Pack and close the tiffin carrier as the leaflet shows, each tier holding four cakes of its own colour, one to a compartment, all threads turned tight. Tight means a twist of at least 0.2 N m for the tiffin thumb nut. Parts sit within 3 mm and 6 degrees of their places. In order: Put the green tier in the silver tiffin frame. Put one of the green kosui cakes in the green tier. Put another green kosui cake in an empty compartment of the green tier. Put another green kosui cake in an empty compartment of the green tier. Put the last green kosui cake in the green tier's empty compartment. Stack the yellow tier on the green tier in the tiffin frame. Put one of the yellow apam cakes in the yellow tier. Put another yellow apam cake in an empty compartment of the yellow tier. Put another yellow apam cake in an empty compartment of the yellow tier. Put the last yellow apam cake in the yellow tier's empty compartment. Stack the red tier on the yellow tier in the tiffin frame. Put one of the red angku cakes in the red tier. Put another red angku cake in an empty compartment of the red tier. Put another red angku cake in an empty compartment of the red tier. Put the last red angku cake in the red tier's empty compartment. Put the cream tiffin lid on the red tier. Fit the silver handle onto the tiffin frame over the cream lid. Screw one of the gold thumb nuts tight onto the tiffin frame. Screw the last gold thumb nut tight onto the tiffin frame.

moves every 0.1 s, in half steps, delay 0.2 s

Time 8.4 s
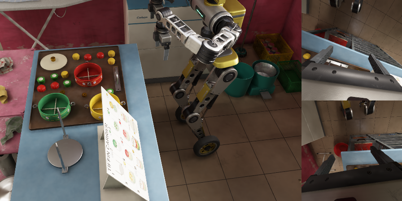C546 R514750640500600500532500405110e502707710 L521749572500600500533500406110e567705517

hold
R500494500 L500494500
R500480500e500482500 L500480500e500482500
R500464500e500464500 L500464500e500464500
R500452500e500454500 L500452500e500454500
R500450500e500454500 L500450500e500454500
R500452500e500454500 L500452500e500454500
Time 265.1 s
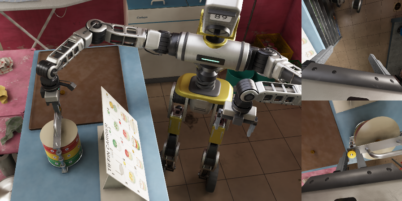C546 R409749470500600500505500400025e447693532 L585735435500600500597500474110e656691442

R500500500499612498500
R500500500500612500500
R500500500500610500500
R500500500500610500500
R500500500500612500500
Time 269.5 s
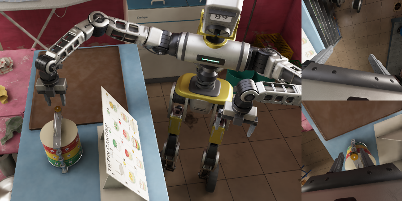C546 R407747477500600500600500504050e449685536 L585735434500600500597500474110e656691442

R489526545502460499500
R487528545500462500500
R490528547500460500500
R491528544500460500500e502608533
R490528542501462502500e505608519
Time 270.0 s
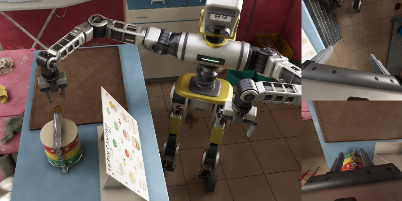C546 R404754490501600500593500537050e446698548 L585735435500600500597500474110e656691442

R488528547503462501500
R489526549503462501500
R489528549500462500500
R488528547500460500500
R488528547503460501500
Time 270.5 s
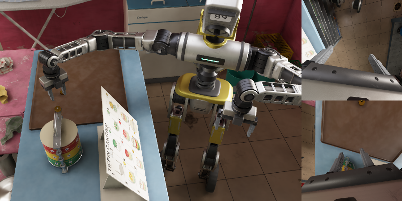C546 R401761502500600500574500568050e448721555 L585735435500600500597500474110e656691442

R490526547503460501500
R490526547500460500500
R487528545500462500500
R487528545500462500500
R489526545500460500500
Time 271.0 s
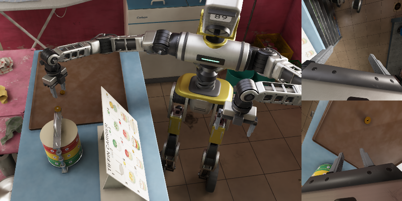C546 R399768514500600500544500590050e452730560 L585735435500600500597500474110e656691442

R490526547501460502500
R489528545501460502500
R489528545500460500500
R487526545500462500500
R489528545500462500500
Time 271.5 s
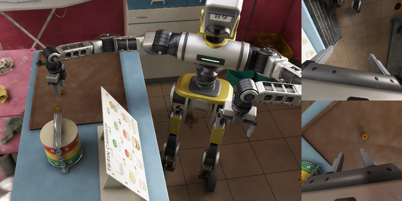C546 R396776527500600500510500600050e455733565 L585735435500600500597500474110e656691442

R490530542500462500500
R492536535501466502500
R492542529501472502500
R495544521500484500500
R497538510500494500500
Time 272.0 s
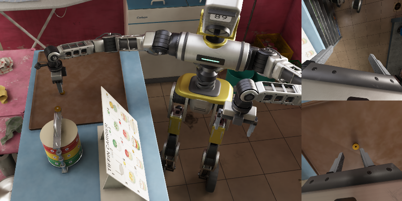C546 R393784538500600500475500597050e458735569 L585735435500600500597500474110e656691442

R499524503
hold
hold
hold
R500508500
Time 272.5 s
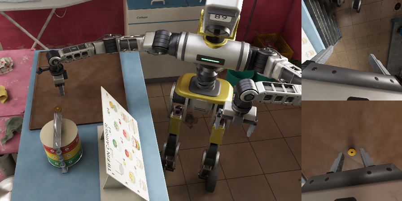C546 R392792541500600500468500595050e458736569 L585735435500600500597500474110e656691442

R502516499
R502518499
R500516500
hold
hold
R500500500
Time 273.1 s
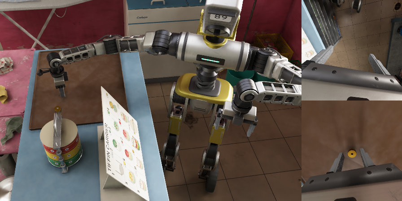C546 R392795541500600500468500595050e459737569 L585735435500600500597500474110e656691442

R500500500500500500460
R500500500500500500460
R500500500500500500460
R500500500500500500490
R500500500500500500490
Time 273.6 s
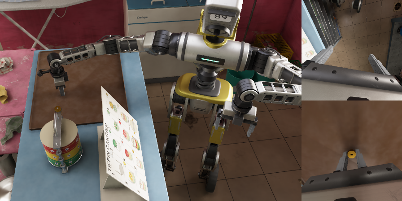C546 R392795541500600500468500595025e459737569 L585735435500600500597500474110e656691442

R500500500500500500490
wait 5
R500484500
R500464500
R500434496
R499414487
R499410468500498500500
R499418453502494499500
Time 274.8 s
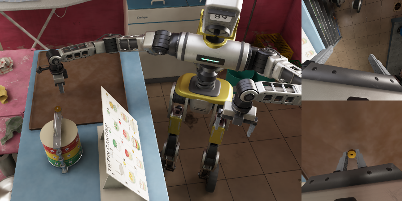C546 R392788540500600500469500595025e458735570 L585735435500600500597500474110e656691442

R498438449502480499500
R496458456500468500500
R498470462499462498500
R498470462500462500500
R498468462498462501500
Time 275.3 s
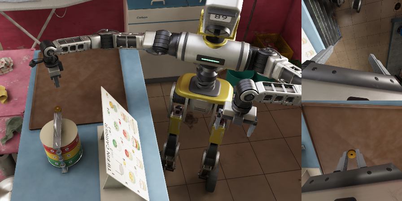C546 R392769530500600501456499590025e453727566 L585735434500600500597500474110e656691442

R498468462498462501500
R498470462500462500500
R498470462500462500500
R498468462500462500500
R498468462500462500500
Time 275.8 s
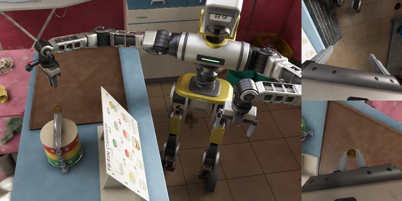C546 R391761520500600500428500569025e450720560 L585735435500600500597500474110e656691442

R498468460500462500500
R498470462500462500500
R498470462500462500500
R498468462498462501500
R498468462498462501500
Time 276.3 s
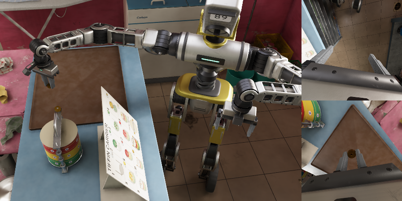C546 R391753510500600501408500539025e447710554 L585735435500600500597500474110e656691442

R498468462500462500500
R498468462500462500500
R498470462500462500500
R498470462500462500500
R498468462500462500500
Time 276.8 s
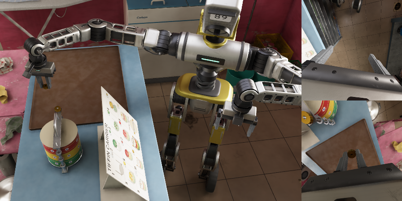C546 R391745499500600500400500505025e446699545 L585735435500600500597500474110e656691442

R498468462500462500500
R498468462500462500500
R497470463500464500500
R498472467498466501500
R499480475498474501500
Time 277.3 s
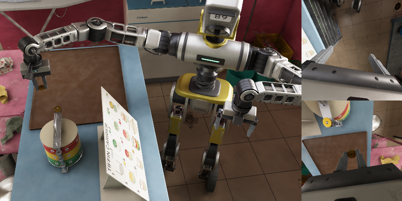C546 R390737489500600500405500470025e447691533 L585735435500600500597500474110e656691442

R500486483500482500500
hold
hold
hold
hold
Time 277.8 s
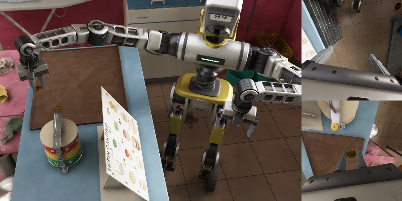C546 R390732483500600500413500451025e449688523 L585735435500600500597500474110e656691442

hold
hold
B500500504
B500500517
B500500534
R502498495501498502500 B500500550
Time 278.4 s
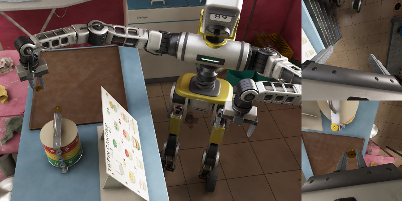C546 R390732482500600500413500450025e449688523 L586735435500600500597500475110e656691442

L504500499 B500500561
R501498497 B500500567
R502500499 B500500565
B500500558
R498500501 B500500546
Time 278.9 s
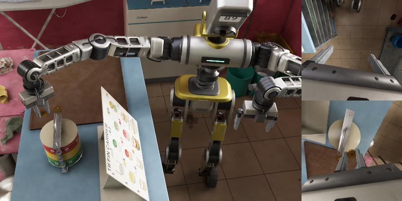C546 R405732445499600500426499433025e453688500 L606735439500600500600500495110e672691459

B500500530
R499500503 L498500501
R495500504
hold
hold
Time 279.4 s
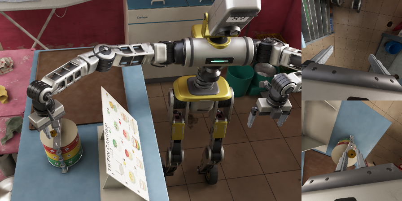C546 R417732425499600500434499425025e460688483 L618735443500600500600500507110e682691473

hold
R502510499
R500522500
R500530500
R502530499
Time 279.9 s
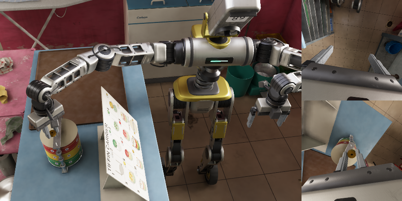C546 R417733426499600500434499425025e459688483 L617735443500600500600500507110e682691473

R502530499
R502530499
R502526499
R500520500502500499500
R500516500
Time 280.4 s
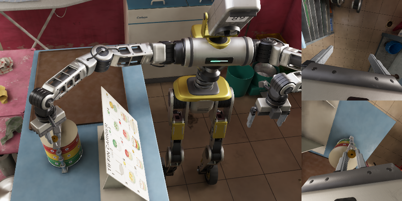C546 R417741425499600500434499425025e457691485 L617735443500600500600500507110e682691473

R501514497
R500514500
R500512500
R500510500
hold
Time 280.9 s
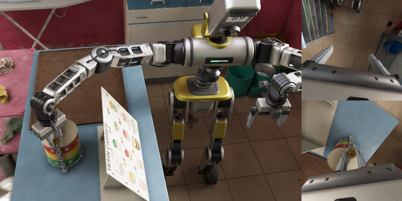C546 R417745425500600501434500425025e457693485 L617735443500600500600500507110e682691473

hold
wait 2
R500504500
R500508500
R500512500
R500512500500508500500
